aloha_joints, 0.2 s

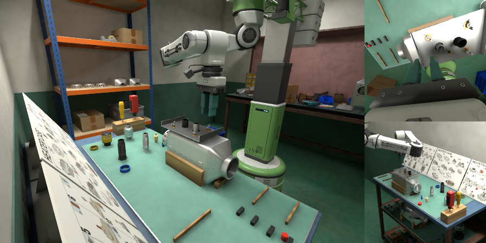R joints 43 75 -90 114 -104 96 76, 704 103 254, 1 0 -100, -10 -99 0, 26. Torso joints 507. Base. Camera 1186 484 407, -65 -70 -30, -74 68 2
[0.745, 1.309, -1.568, 1.987, -1.819, 1.677, 1.331, 0.27, 0.507, 0.000, 0.000, 0.000]

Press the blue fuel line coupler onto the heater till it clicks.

[0.923, 1.304, -1.576, 2.025, -1.814, 1.679, 1.410, 0.27, 0.507, 0.000, 0.000, 0.000]
